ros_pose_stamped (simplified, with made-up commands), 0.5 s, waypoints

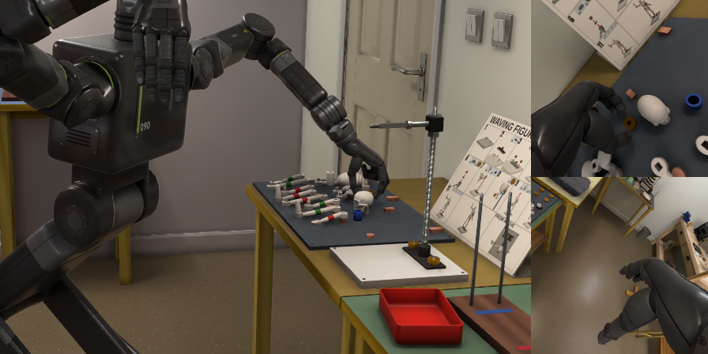R 406 -457 429, 0 0 -100, 50 -86 0, 96, tips 15 -12 123, 21 106 124, 4 106 125, -13 107 122, -28 104 102. L 395 509 40, 0 0 -100, -94 -35 0, 33, tips 15 -23 124, 24 -71 125, 6 -71 125, -10 -40 66, -22 -39 60. Base. Camera 1025 -1501 617, -40 88 -25, 91 42 3
right_pose: {position: {x: 0.4056, y: -0.4566, z: 0.4294}, orientation: {x: -0.966, y: -0.260, z: -0.001, w: 0.002}}
right_gripper: {position: 0.0960}
right_thumb: {thumb_x: 0.0150, thumb_y: -0.0120, thumb_z: 0.1231}
right_index: {index_x: 0.0211, index_y: 0.1057, index_z: 0.1242}
right_middle: {middle_x: 0.0040, middle_y: 0.1063, middle_z: 0.1253}
right_ring: {ring_x: -0.0125, ring_y: 0.1067, ring_z: 0.1216}
right_little: {little_x: -0.0281, little_y: 0.1044, little_z: 0.1022}
left_pose: {position: {x: 0.3949, y: 0.5088, z: 0.0401}, orientation: {x: 0.821, y: -0.571, z: 0.001, w: 0.001}}
left_gripper: {position: 0.0328}
left_thumb: {thumb_x: 0.0152, thumb_y: -0.0232, thumb_z: 0.1240}
left_index: {index_x: 0.0238, index_y: -0.0709, index_z: 0.1251}
left_middle: {middle_x: 0.0064, middle_y: -0.0711, middle_z: 0.1250}
left_ring: {ring_x: -0.0098, ring_y: -0.0402, ring_z: 0.0659}
left_little: {little_x: -0.0217, little_y: -0.0390, little_z: 0.0600}
base: {forward: 0.0000, left: 0.0000, turn_left: 0.000}

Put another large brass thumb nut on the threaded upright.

right_pose: {position: {x: 0.4052, y: -0.4561, z: 0.4294}, orientation: {x: -0.965, y: -0.263, z: 0.001, w: -0.001}}
left_pose: {position: {x: 0.3976, y: 0.5078, z: 0.0401}, orientation: {x: 0.820, y: -0.573, z: 0.002, w: 0.000}}
left_gripper: {position: 0.0329}
left_thumb: {thumb_x: 0.0154, thumb_y: -0.0231, thumb_z: 0.1240}
left_index: {index_x: 0.0238, index_y: -0.0710, index_z: 0.1251}
left_middle: {middle_x: 0.0064, middle_y: -0.0711, middle_z: 0.1249}
left_ring: {ring_x: -0.0105, ring_y: -0.0402, ring_z: 0.0657}
left_little: {little_x: -0.0215, little_y: -0.0390, little_z: 0.0601}
